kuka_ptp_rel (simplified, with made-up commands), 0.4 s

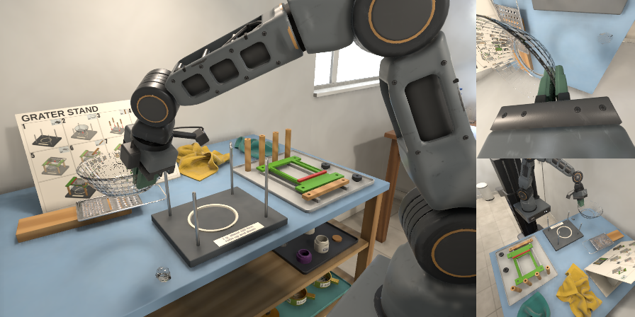R joints -31 16 99 -20 43 -46, 525 225 1053, 46 0 -89, -89 2 -46, 5. Torso joints 472. Base. Camera 7 486 1305, 66 -66 -36, -71 -70 -2

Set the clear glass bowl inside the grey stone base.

PTP_REL {A1 7.63, A2 -10.53, A3 13.03, A4 0.25, A5 -3.36, A6 -2.10}
GRIP(0.0)
